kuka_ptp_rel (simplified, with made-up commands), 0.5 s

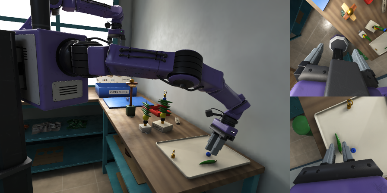R joints 94 70 55 58 -30 -103 54, 422 -570 66, -29 25 -92, 65 76 0, 25. L joints 153 3 31 73 16 -103 61, 523 92 444, 0 0 -100, 0 -100 0, 94. Torso joints 768. Base. Camera -279 -709 426, 80 56 -23, 58 -81 6

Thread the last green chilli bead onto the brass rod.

R: PTP_REL {A1 -2.94, A2 -1.86, A3 -0.22, A4 -2.66, A5 0.87, A6 2.42, A7 -2.70}
L: PTP_REL {A1 -0.14, A2 -0.11, A3 0.01, A4 -0.22, A5 0.06, A6 -0.11, A7 0.05}
